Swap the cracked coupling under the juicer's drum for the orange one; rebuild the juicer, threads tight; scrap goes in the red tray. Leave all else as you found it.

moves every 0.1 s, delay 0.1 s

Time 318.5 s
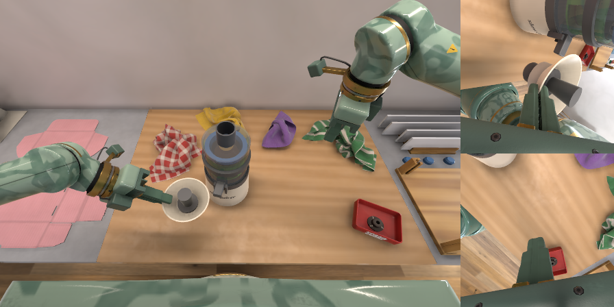C555 R553593322500600500544500590000e614550283 L461617295569572500572431500001e365565254 E500554

L512449517500500499500
L514450519
L514450520
L515451520
L516452521
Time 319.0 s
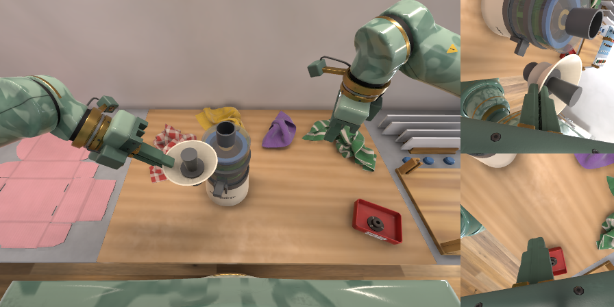C555 R553593322500600500544500590000e614550283 L467591304569572499572431500001e369560266 E500554

L519457527
L522466533
L526479538
L527490539
L522498532
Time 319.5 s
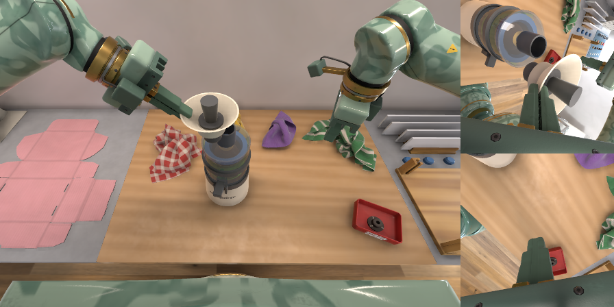C555 R553593322500600501544500590000e614550283 L479571321569572499572431500001e381555285 E500554

L515500522
L507500511
L502500504
hold
hold
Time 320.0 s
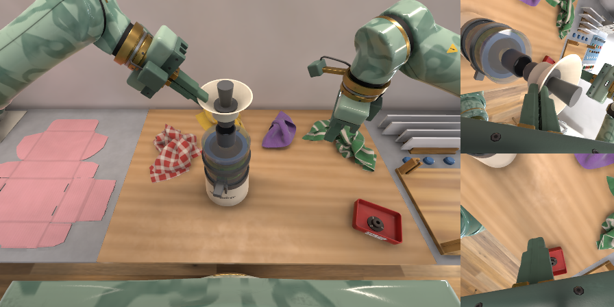C555 R553593322500600501544500590000e614550283 L485571329570572499572430499001e390555293 E500554

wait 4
L500500499
hold
hold
hold
L498504500
L498509500
L498512499
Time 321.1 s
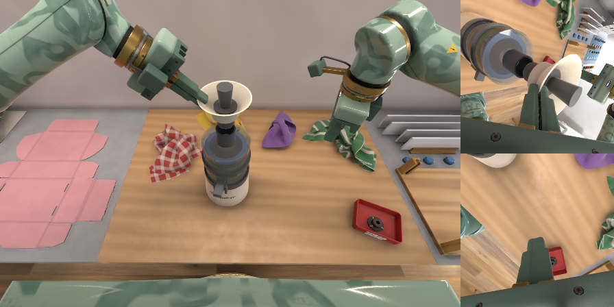C555 R553593322500600500544500590000e614550283 L485573329570572499572430499001e389556292 E500554

L499513499
L500516500
L501517500
L501516500
L500513499
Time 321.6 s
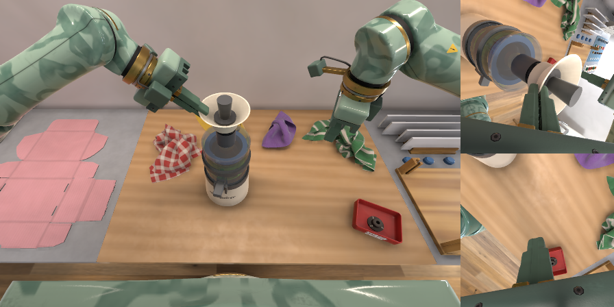C555 R553593322500600500544500590000e614550283 L485581329570572499572430499001e389560290 E500554

L500512499
L500511499
L500509500
L500507500
hold
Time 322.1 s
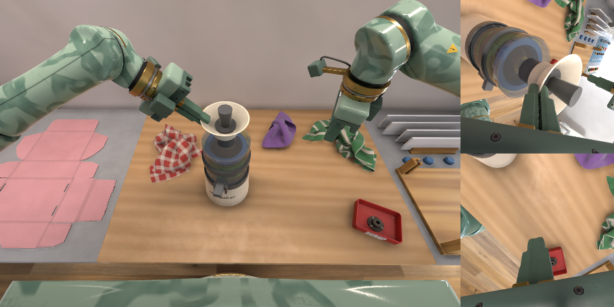C555 R553593322500600500544500590000e614550283 L485586329570571500571430499001e389564289 E500554

hold
L499501499
hold
L499502499499500500518
hold
hold
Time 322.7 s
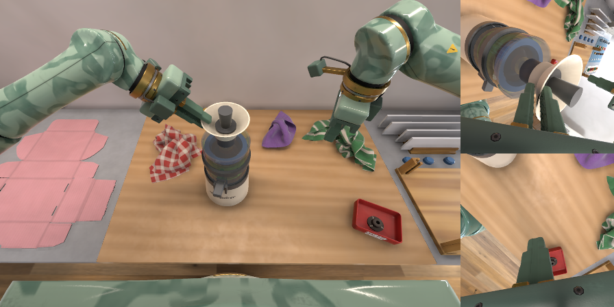C555 R553593322500600500544500590000e614550283 L485587329570571499571430500019e389564289 E500554

L500499500
R499499499 L499497500
R491495500 L493491499
R481490502 L485485499500500501508
R468484503 L474481499501500504500
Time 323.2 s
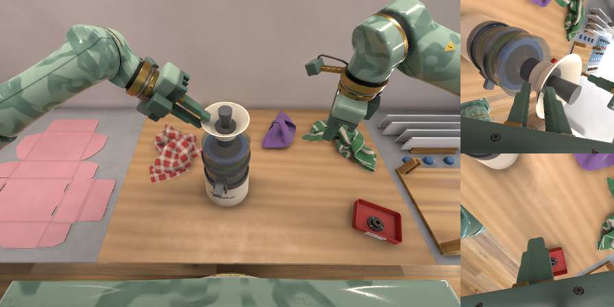C555 R552592322499600500544500590000e613549284 L483586329570571499571430500019e388564288 E500554

R459480504 L466480498500500508515
R454478505 L463486496500500512500
R453477505 L464494494500500516516
R453477505 L465497494500500518500
R453478505e458490521 L465497495500500519516
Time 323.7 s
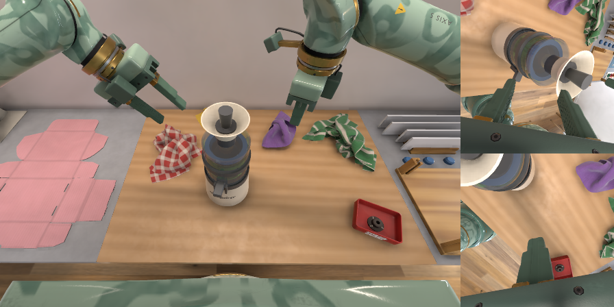C555 R529581325500600500544499590000e597544297 L465579328555584500584445499058e381553285 E500554

R451480505500500501500 L464497494500500519500
R450484505 L463497494499500519515
R452490505 L464497494499500519500
R454494505 L464496495500500519514
R463498504 L465496494500500518500
